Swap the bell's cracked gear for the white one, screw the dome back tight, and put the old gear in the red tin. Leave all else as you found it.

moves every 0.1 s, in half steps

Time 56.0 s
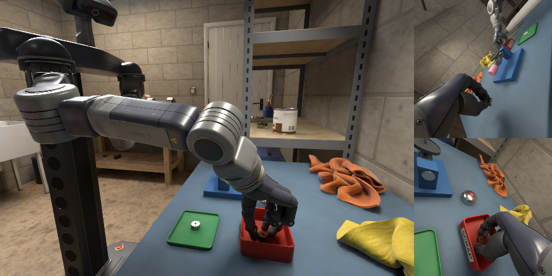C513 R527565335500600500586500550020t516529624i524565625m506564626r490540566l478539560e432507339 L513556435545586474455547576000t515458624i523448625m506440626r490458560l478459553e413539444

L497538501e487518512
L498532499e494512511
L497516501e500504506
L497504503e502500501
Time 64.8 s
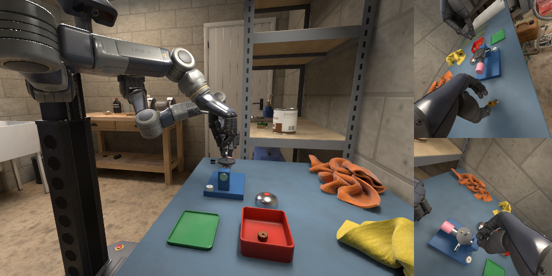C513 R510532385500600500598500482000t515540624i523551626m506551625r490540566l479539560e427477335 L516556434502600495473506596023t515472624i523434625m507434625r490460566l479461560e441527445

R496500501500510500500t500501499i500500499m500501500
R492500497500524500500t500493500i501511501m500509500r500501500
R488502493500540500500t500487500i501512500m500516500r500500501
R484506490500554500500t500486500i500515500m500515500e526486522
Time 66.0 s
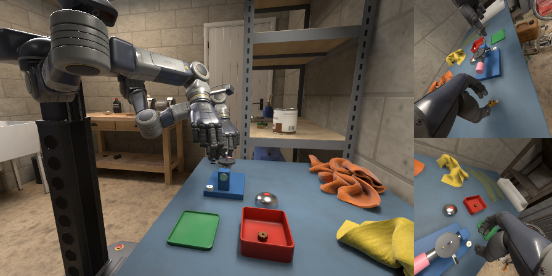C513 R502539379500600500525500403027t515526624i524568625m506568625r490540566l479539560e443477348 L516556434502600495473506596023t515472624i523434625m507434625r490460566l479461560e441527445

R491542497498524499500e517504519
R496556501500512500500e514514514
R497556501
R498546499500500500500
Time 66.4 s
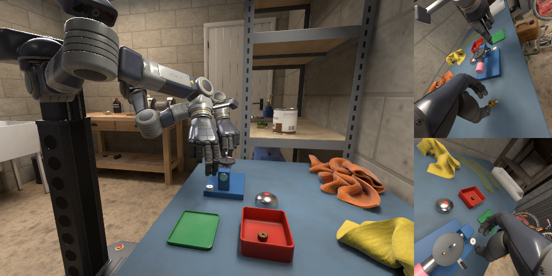C513 R502550378500600500513500401027t515526624i524568625m506568625r490540566l479539560e445480351 L516556434502600494473506596023t515472624i523434625m507434625r490460566l479461560e441527445

R497528501
hold
hold
hold
hold
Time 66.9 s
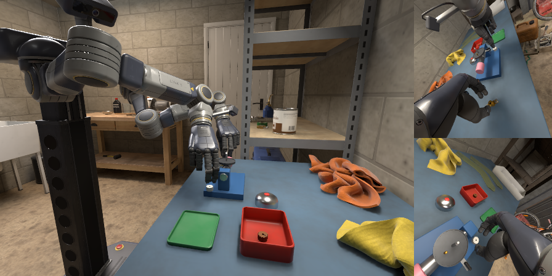C513 R501554378500600500514500401027t515526624i524568625m506568625r490540566l479539560e446482351 L516556434502600494473506596023t515472624i523434625m507434625r490460566l479461560e441527445

R498510499
R498522499
R498526499
R499524502t500504500i500496500m500496500
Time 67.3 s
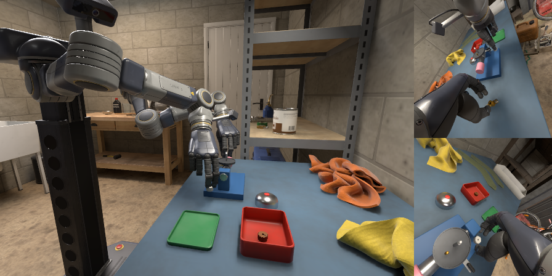C513 R501558377500600500514500401027t515526624i524568625m506568625r490540566l479539560e446485351 L516556434502600495473506596023t515472624i523434625m507434625r490460566l479461560e441527445

R499518502
R497508501t500504500i500495500m500496500
R497502501t500504500i500495500m500496500
Ri500495500m500496500
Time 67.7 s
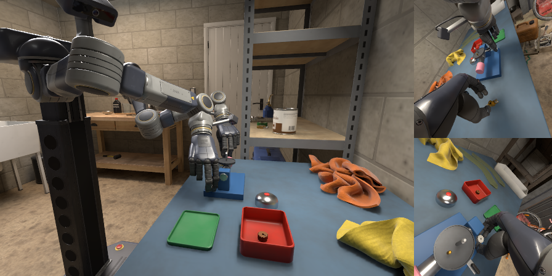C513 R501561377500600500514500401017t515530624i524562625m506563625r490540566l479539560e446487351 L516556434502600494473506596023t515472624i523434625m507434625r490460566l479461560e441527445

Rt500503500i500495500m500496500
Rt500501500i500495500m500495500
Rt500499500i499500500m500495500
Rt500504499i499498499m500499499r500500499
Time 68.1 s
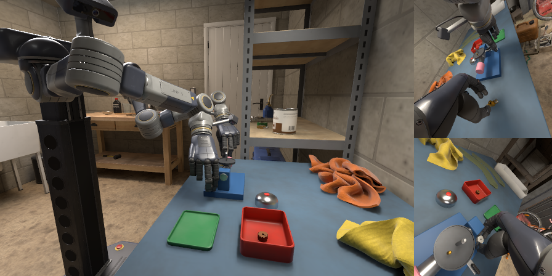C513 R502561377500600500514500401013t515530625i524558626m506559626r490540566l479539560e446487351 L516556434502600494473506596023t515472624i523434625m507434625r490460566l479461560e441527445

Rt501510497i499497498m500499498r500501498l500500498
Ri500497499r500500497l501500497
R497496501i500497499m500497499r500500497
R497478501i499496499r500500497l501501497e502482505
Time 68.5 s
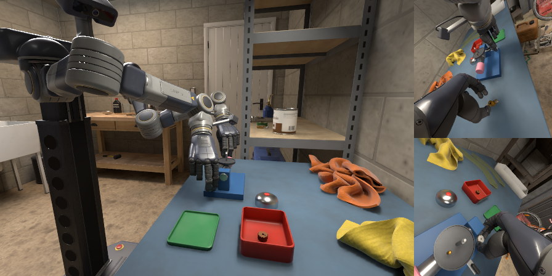C513 R501561377500600500514500401011t515533624i524559625m506560625r490540563l479539557e446487351 L516556434502600494473506596023t515472624i523434625m507434625r490460566l479461560e441527445

R499454502t501507499r500500497
R499430504r500500497l500500498
R497414503500498500500r500500497l500500498
R501412504500492500500t501508498i499495499m500496498l500500498e491454501
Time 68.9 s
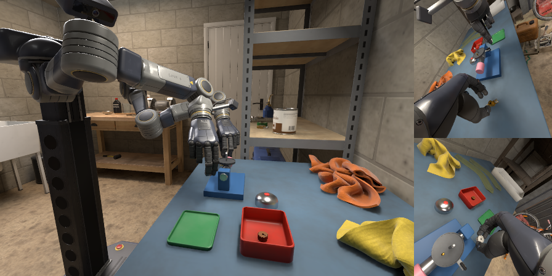C513 R502547378500600500514500401011t515533624i524559625m506560625r490540560l479540554e444479350 L516556434502600494473506596023t515472624i523434625m507434625r490460566l479461560e441527445

R503422510500486500500r500501497l500501498e490454503
R509444516500474500500t501509497i499495498l500501498e488466498
R513464522498460499500m499496498
R518476528498446499500r500501499l500501499
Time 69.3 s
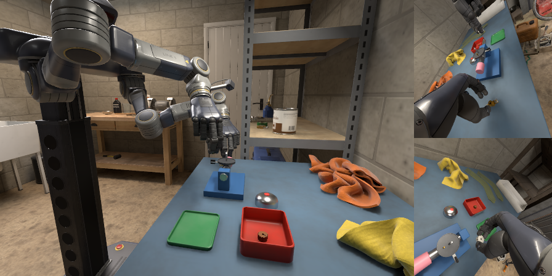C513 R504534380500600500534500406011t515533624i524558625m506560625r490541557l479541552e442471350 L516556434502600494473506596023t515472624i523434625m507434625r490460566l479461560e441527445

R520486533500436500500l500501499
R523490536500432500500e483496483
R523494536500432500500t501510497i499495498m500495498r499501499e483498483
R523496536500432500500e485508482
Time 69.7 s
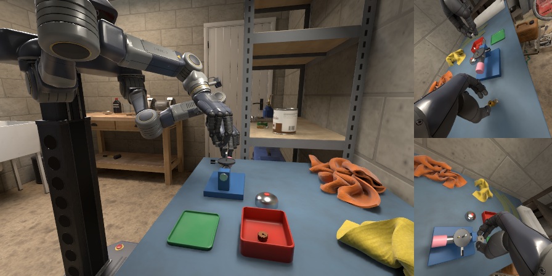C513 R509532387500600499575500434011t515533624i524558625m506559625r490542556l478542551e438470346 L516556434502600494473506596023t515472624i523434625m507434625r490460566l479461560e441527445

R521498535500432500500r499501499e486516480
R521500531501440498500e489518483
R516504525501450498500e492520487
R510516519502466501500
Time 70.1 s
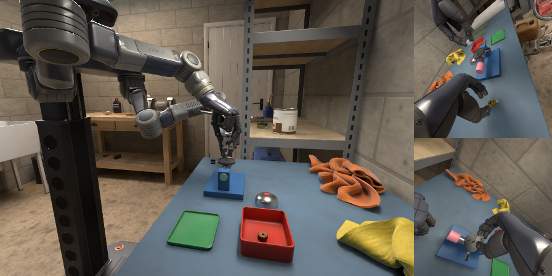C513 R514532394500600499596500474011t515533624i524558625m506559625r490542556l478542551e435473343 L516556434502600494473506596023t515472624i523434625m507434625r490460566l479461560e441527445

R504522512500480500500
R500516506
R499506504501498498500
hold
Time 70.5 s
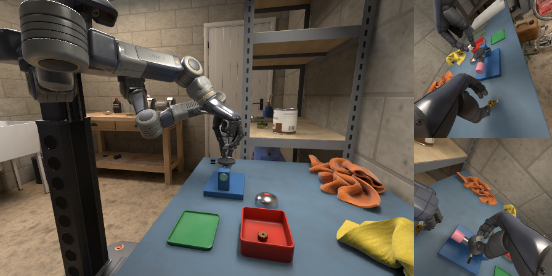C513 R515536395500600500598500483011t515533624i524558625m506559625r489542556l478542551e435476342 L516556434502600494473506596023t515472624i523434625m507434625r490460566l479461560e441527445

R497498501
hold
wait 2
R499500504t500510497i499495499r500501500
R498502506
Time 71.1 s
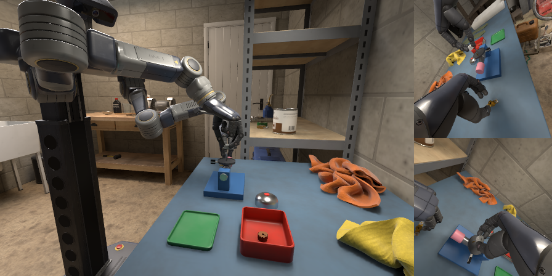C513 R515536395501600500598499483011t515533624i524558625m506559625r490543556l478542551e435476342 L516556434502600494473506596023t515472624i523434625m507434625r490460566l479461560e441527445

R497506503
R497510503
R497510501
R499510502
